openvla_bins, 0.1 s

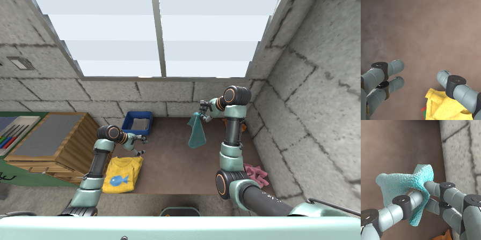R 118 -28 642, -36 24 90, 7 -95 29, 0, tips 0 -7 142, 12 11 145, -12 10 145. L -219 161 717, 42 44 80, 4 87 -50, 40, tips 0 29 146, 12 -28 147, -12 -28 147. Base. Head 0 50. Camera 858, 0 -64 -77

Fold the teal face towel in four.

128 128 128 128 128 128 0 128 128 128 128 128 128 128 128 128 128 128 128 128 128 128 80 128 128 128 128 128 128 128 128 128 128 128 128 128 128
